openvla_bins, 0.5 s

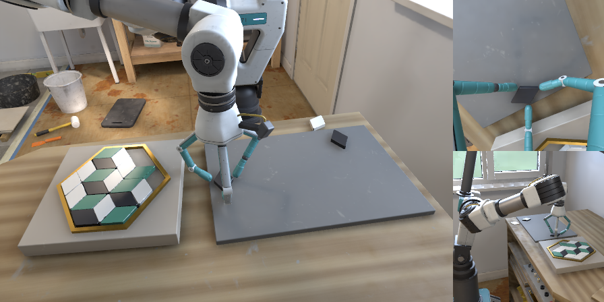R -5 79 631, 5 77 64, -80 42 -44, 49, tips 0 -30 169, 27 15 169, -27 16 169. Base. Camera 458, -5 -77 -63

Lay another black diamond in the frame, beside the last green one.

128 128 128 128 128 128 57 128 131 128 126 127 128 130 127 127 128 128 128
